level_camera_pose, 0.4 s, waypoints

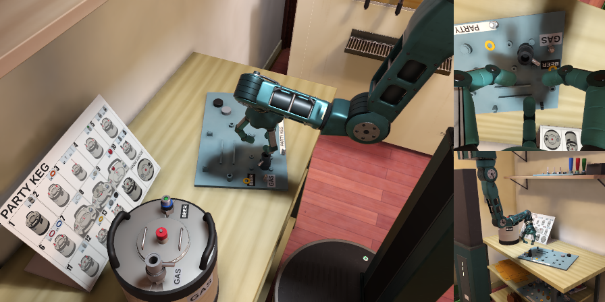R 100 791 762, 0 100 0, -63 0 -78, 39, tips 0 -28 136, 24 14 136, -24 14 136. Base. Camera 1705, 0 73 68, 100 0 0
R525698441500600500437500422039t500500500i500500500m500500500 B500500500

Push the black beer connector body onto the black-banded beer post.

R530707442500600500428500431039t500501499
